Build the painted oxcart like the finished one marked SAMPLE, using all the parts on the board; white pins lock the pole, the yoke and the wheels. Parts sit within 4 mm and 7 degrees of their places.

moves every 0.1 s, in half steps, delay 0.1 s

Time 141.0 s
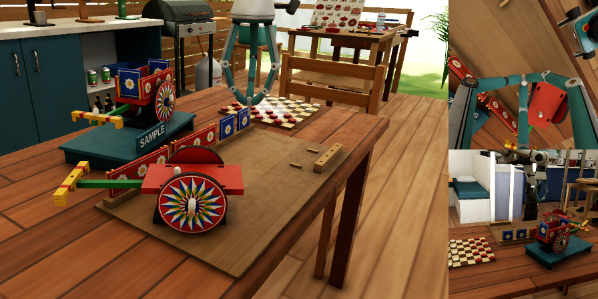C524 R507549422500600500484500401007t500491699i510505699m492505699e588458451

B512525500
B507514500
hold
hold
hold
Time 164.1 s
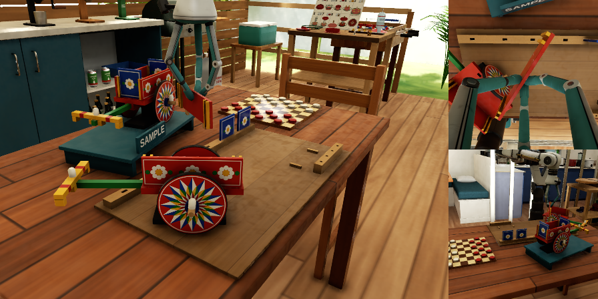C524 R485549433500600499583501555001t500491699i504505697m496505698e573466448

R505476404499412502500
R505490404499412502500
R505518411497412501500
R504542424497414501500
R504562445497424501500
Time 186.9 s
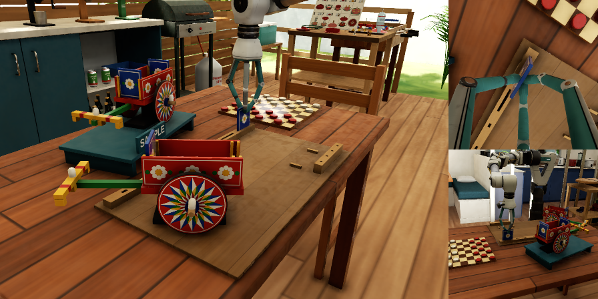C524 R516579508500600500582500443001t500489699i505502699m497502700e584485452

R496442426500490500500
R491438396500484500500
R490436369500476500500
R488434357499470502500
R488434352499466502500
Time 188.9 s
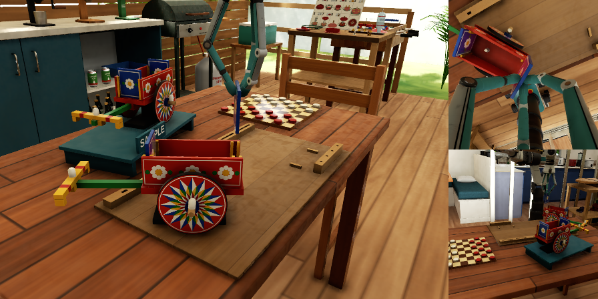C524 R507541401498600501600502501001t500489699i505502699m497502700e581459448

R499526481
hold
hold
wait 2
R502502497
R502506497498502499500
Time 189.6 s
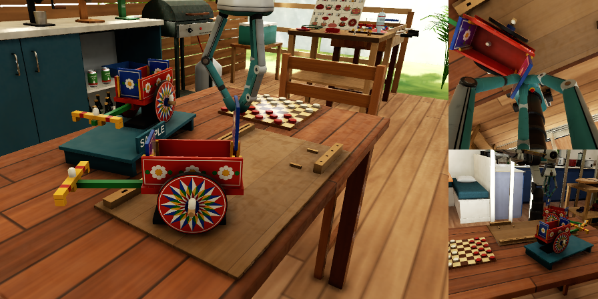C524 R506544399498600500600502501001t500489699i505502699m497502700e580460448

R504510498
R501512498e504502500
R501512498
R499512497
R499512497
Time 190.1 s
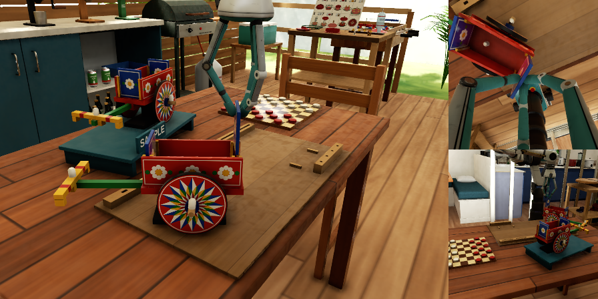C524 R507547399499600499600501500001t500489699i505502699m497502700e580461449

R502514497
R502514497
R502512497
R499512497
R499512497
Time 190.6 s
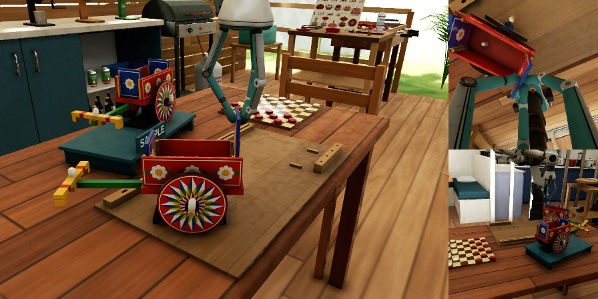C524 R507550399499600499600501500001t500489699i505502699m497502700e579462449

R499514497
R499514497
R499514497
R499512497
R501512498
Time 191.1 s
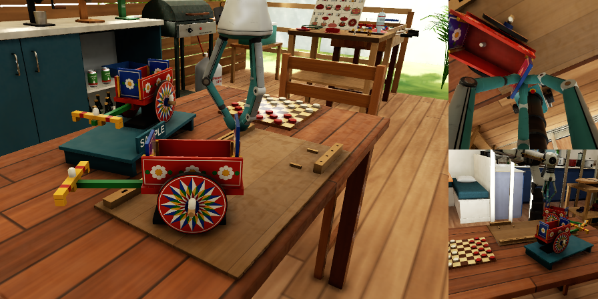C524 R507553399499600499600501500001t500489699i505502699m497502700e579464449

R502512497
R502514497
R502514497
R499514497
R499512497
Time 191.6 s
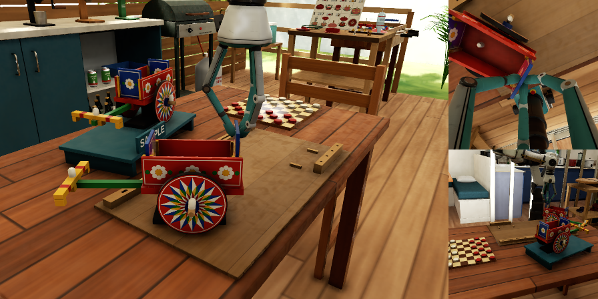C524 R507556399499600499600501500001t500489699i505502699m497502700e578465449

R499512497
R501512498
R501514498
R501514498
R500510496
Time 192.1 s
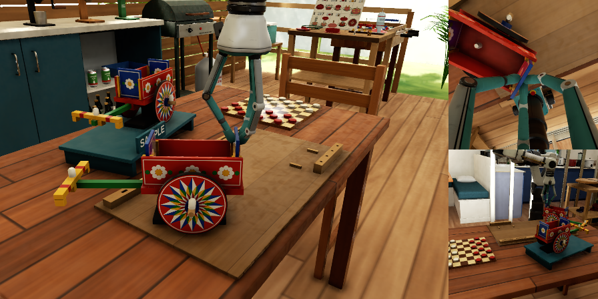C524 R507559399499600499600501500001t500489699i505502699m497502700e578467449

R500506496
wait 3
Rt500508497i490494495m511493495
Rt500499500i500500501m500500501
Ri501500500m499500500
Rt500499500i501501500m499501500
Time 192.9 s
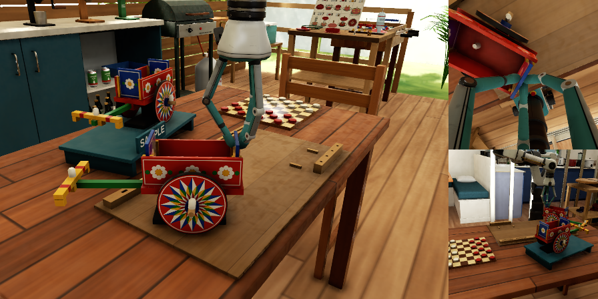C524 R507561399499600499600501500005t500487699i506503700m495503700e577467449

Rt500499500i501501499m498501499
Rt500498500i502501500
Rt500493500i508504500m490505499
hold
Rt500497500i505503500
Rt500502501
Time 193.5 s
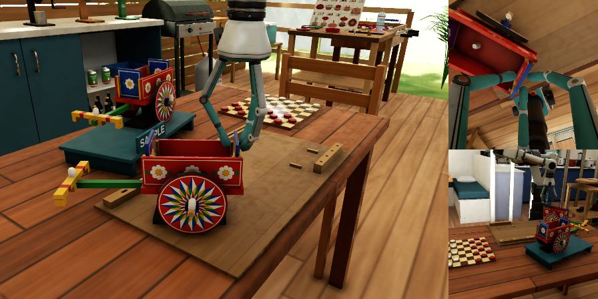C524 R507561399499600499600501500023t500479699i514508700m485509699e577468449

R499490497t500503501
R499476497
R499450497t500494500i507504500m494503501
R501422498t500489500i510506500m490505501e518466497
R501396498m492505500e522456494
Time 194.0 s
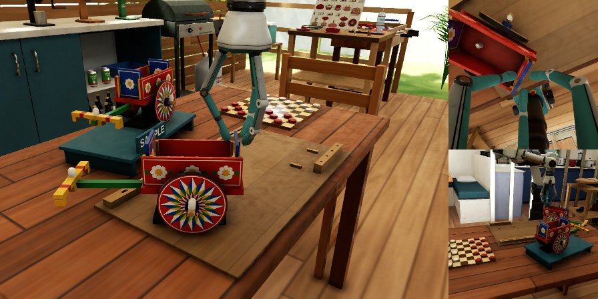C524 R507555399499600499600501500035t500475700i521512700m479512700e579465449

R499378497e524444491
R500388496
R500410496
R500440496
hold
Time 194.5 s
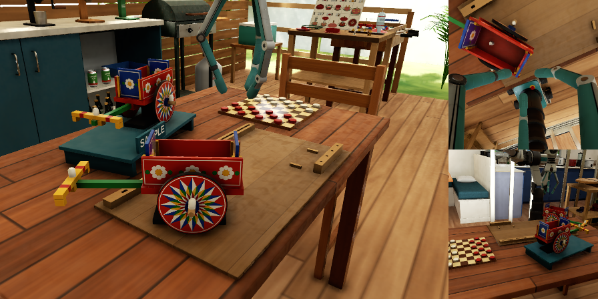C524 R507534399499600499600501500044t500471700i525514700m475515699e582455447

R499486497
hold
hold
hold
hold
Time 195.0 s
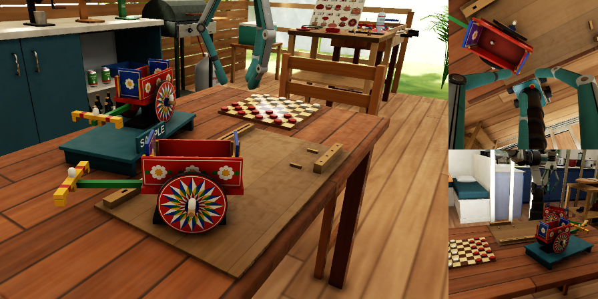C524 R507533399499600499600501500044t500471700i525514700m475515699e582455447

hold
hold
hold
hold
hold
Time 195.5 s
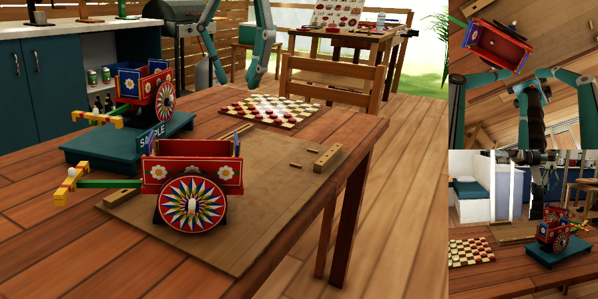C524 R507533399499600499600501500044t500471700i525514700m475515699e582455447

done
